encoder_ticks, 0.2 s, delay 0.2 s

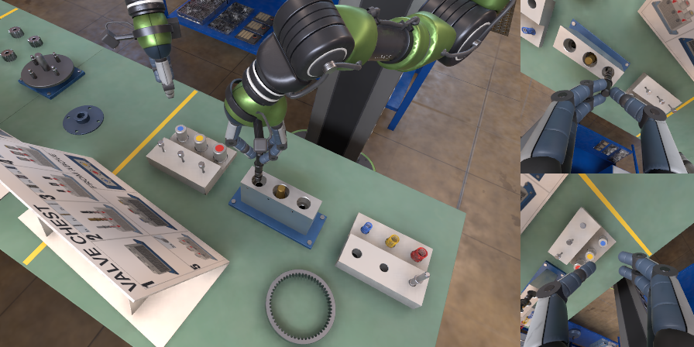R joints 18 3 113 35 -98 122, 484 -290 1034, -2 -3 -100, -64 -77 3, 32, tips 0 -25 145, 12 24 147, -12 24 147. L joints -26 18 95 19 -82 149, 539 -40 1040, -4 6 -100, 50 -86 -7, 4, tips 0 12 145, 12 -9 147, -12 -9 147. Torso joints 775. Base. Camera 832 112 1490, -48 -24 -84, -50 87 4
2252,2078,3339,2450,933,3441,32,0,-25,145,12,24,147,-12,24,147,1748,2248,3131,2267,1115,3744,4,0,12,145,12,-9,147,-12,-9,147,775,0,0,2048

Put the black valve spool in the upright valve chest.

2252,2078,3339,2450,933,3441,32,0,-25,145,12,24,147,-12,24,147,1756,2234,3116,2284,1145,3730,1,0,10,145,12,-8,146,-12,-7,146,775,0,0,2048
